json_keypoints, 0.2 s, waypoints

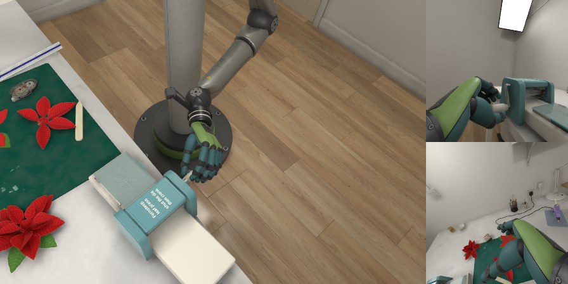R 523 -74 1129, 51 60 -61, 71 -70 -10, 96, tips 15 -12 123, 21 106 124, 4 106 125, -13 107 122, -28 104 102. L 548 378 800, 87 13 -47, -19 -79 -58, 29, tips 15 -24 125, 21 -68 126, 4 -69 125, -13 -69 122, -28 -71 109. Camera 875 575 1494, -52 -23 -82, -51 86 8
{"right": {"points": [462.0, -146.8, 1202.8, 482.5, -33.8, 1135.1, 564.5, -115.0, 1123.7], "thumb": [14.9, -12.0, 123.1], "index": [21.1, 105.6, 124.2], "middle": [3.9, 106.3, 125.3], "ring": [-12.6, 106.7, 121.6], "little": [-28.2, 104.3, 102.2]}, "left": {"points": [442.9, 362.1, 856.3, 542.9, 358.7, 785.6, 552.2, 397.7, 814.0], "thumb": [14.9, -24.4, 124.5], "index": [20.7, -68.3, 125.6], "middle": [4.1, -68.9, 125.0], "ring": [-12.7, -69.0, 121.7], "little": [-28.1, -70.8, 109.4]}}

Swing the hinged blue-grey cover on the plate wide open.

{"left": {"points": [440.3, 360.7, 858.8, 540.2, 357.3, 788.0, 549.6, 396.4, 816.5], "thumb": [15.0, -24.5, 124.5], "index": [20.7, -68.1, 125.7], "middle": [4.1, -69.0, 125.0], "ring": [-12.7, -69.5, 121.6], "little": [-28.0, -70.5, 109.3]}}
